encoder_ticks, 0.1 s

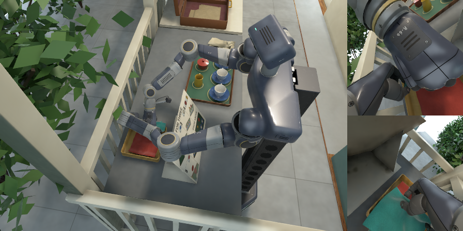R joints 5 83 -112 53 135 -51 -70, 514 68 105, -2 -3 -100, -17 99 -3, 0, tips 15 40 123, 16 55 125, 7 45 63, -10 43 56, -22 42 51. L joints 16 81 -105 42 124 -56 -68, 619 69 106, 2 10 -99, -15 98 10, 0, tips 16 -39 123, 17 -54 124, 7 -45 62, -10 -43 56, -22 -42 51. Torso joints 636. Base. Camera 260 743 1270, 12 -56 -82, -98 -20 0
2107,2998,771,2656,3581,1464,1248,0,15,40,123,16,55,125,7,45,63,-10,43,56,-22,42,51,2225,2967,855,2525,3460,1415,1270,0,16,-39,123,17,-54,124,7,-45,62,-10,-43,56,-22,-42,51,636,0,0,2048

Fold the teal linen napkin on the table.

2074,2985,767,2621,3589,1469,1242,0,16,48,121,17,48,122,7,45,63,-10,43,56,-21,42,51,2233,2959,842,2508,3480,1413,1238,1,16,-45,121,18,-48,122,7,-45,63,-10,-43,55,-21,-42,51,634,0,0,2048
